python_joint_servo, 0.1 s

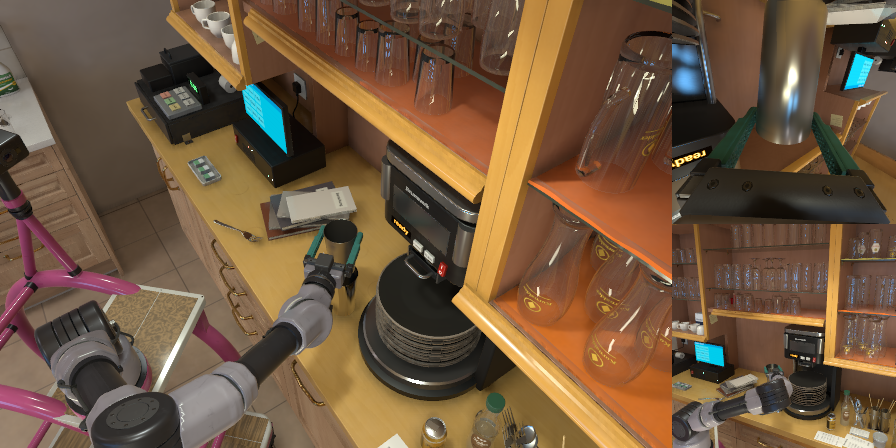R joints -139 -63 -103 123 -87 -31 28, 690 253 1228, 8 100 0, -100 8 -1, 76. Camera 883 -531 2062, -18 69 -70, 98 21 -4
arm.servo_j([-2.425, -1.094, -1.802, 2.154, -1.524, -0.539, 0.484])
arm.gripper.move(0.076)

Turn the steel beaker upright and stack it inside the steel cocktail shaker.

arm.servo_j([-2.438, -1.149, -1.838, 2.166, -1.505, -0.542, 0.399])
arm.gripper.move(0.066)
